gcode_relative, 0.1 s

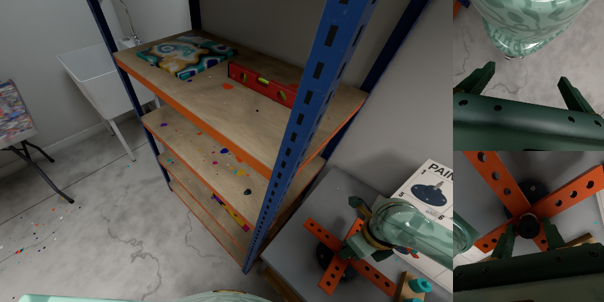R 272 -341 898, -1 -1 -100, 46 -89 0, 47. L 43 249 544, -9 -24 -97, -95 33 1, 110. Base. Camera 109 4 1492, 66 3 -75, 5 -100 0

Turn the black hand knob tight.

T1 G91 G1 X0.1 Y0.0 Z-0.3 A0.0 B0.0 C0.0 S10.8
